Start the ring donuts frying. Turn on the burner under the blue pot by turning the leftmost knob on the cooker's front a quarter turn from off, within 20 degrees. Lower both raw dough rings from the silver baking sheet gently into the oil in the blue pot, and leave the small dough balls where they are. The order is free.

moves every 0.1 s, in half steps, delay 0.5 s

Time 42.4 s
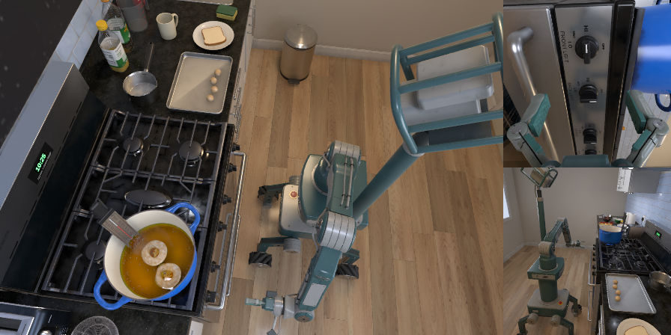C563 R500797279401500512500400498070

hold
hold
hold
hold
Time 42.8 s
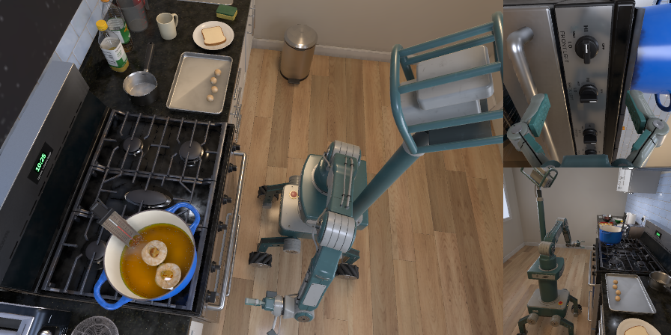C563 R500797279401500512500400498070

hold
hold
hold
hold
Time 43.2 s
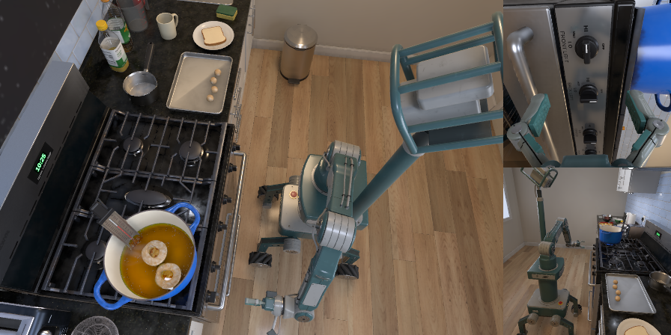C563 R500797279401500512500400498070

hold
hold
hold
hold
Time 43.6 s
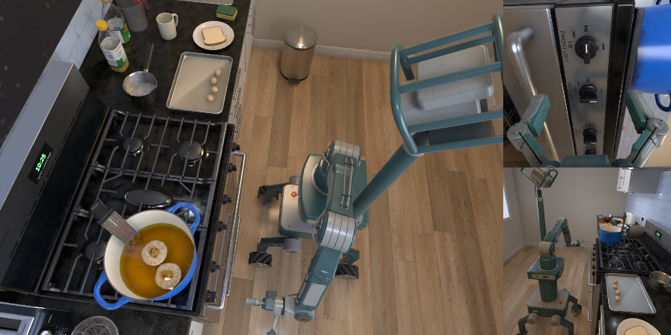C563 R500797279401500512500400498070

done
